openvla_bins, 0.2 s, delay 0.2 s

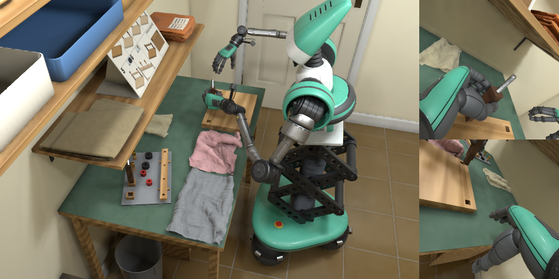R 87 -388 2205, -14 81 57, -70 33 -64, 96, tips 15 -12 123, 21 104 125, 4 107 125, -12 107 121, -28 104 102. L 12 -232 1928, -2 -45 89, 100 0 3, 18, tips 15 -27 124, 21 -60 126, 4 -60 126, -13 -59 122, -27 -55 109. Base. Camera 1286, 0 -74 -67

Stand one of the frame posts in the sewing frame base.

128 128 128 128 128 128 255 128 128 128 128 128 128 128 128 128 128 128 128 128 128 128 135 112 149 126 136 136 8 128 128 128 128 128 128 128 128 128 128 128 128 128 128 128 128 128 128
